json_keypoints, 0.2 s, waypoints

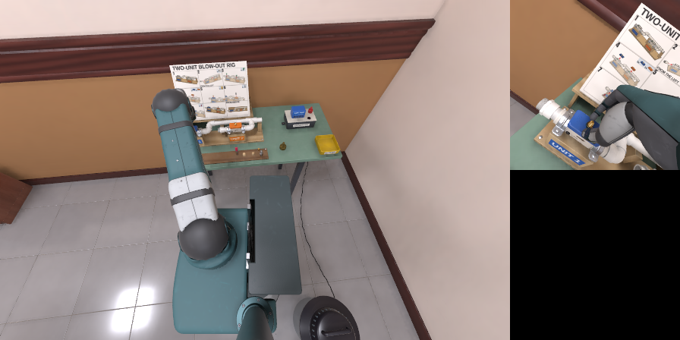R 311 -668 145, 17 1 -99, 11 -99 1, 9, tips 15 28 125, 16 62 125, 6 43 75. Base. Head -90 58. Camera -61 107 912, 0 -53 -85, -100 0 0
{"arm": {"points": [291.0, -669.1, 263.6, 309.4, -653.6, 145.1, 312.7, -682.9, 145.4], "thumb": [15.0, 28.4, 124.5], "index": [15.6, 62.4, 124.7], "middle": [6.1, 43.3, 74.6]}, "base": [0.0, 0.0, 0.000], "head": [-1.572, 1.014]}

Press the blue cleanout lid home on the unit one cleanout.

{"arm": {"points": [281.9, -667.1, 283.5, 299.4, -650.3, 165.0, 302.5, -680.5, 165.0], "thumb": [15.1, 30.5, 123.9], "index": [13.6, 69.4, 125.7], "middle": [6.0, 43.4, 74.9]}, "base": [-0.1, 0.0, 0.000]}
